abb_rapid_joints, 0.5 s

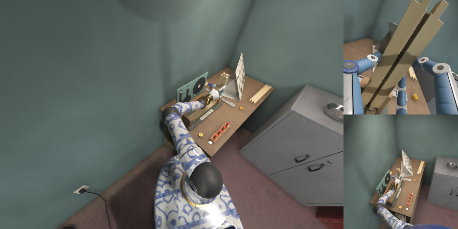R joints -15 93 -68 82 -104 27 -77, 657 -431 184, 48 -88 8, -88 -48 1, 54, tips 0 -48 146, 22 18 145, -23 17 144. Torso joints 520. Base. Camera 14 134 778, 61 -14 -78, -22 -97 0
MoveAbsJ [-14.8,93.3,-68.2,82.3,-104.2,27.2,-77.1], vmax, fine, tool0;
g_MoveTo 53.8;
Set_thumb [0.0,-47.9,146.5];
Set_index [22.4,17.5,144.8];
Set_middle [-22.9,16.7,143.9];
Set_torso [519.7];
Set_base [0.0,0.0,0.0];

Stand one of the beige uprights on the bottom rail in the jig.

MoveAbsJ [-13.9,94.9,-68.1,80.3,-103.0,25.4,-77.6], vmax, fine, tool0;
g_MoveTo 38.8;
Set_thumb [0.0,-26.5,142.5];
Set_index [21.2,2.4,141.5];
Set_middle [-23.8,5.8,142.9];
Set_base [-0.1,-0.2,0.0];
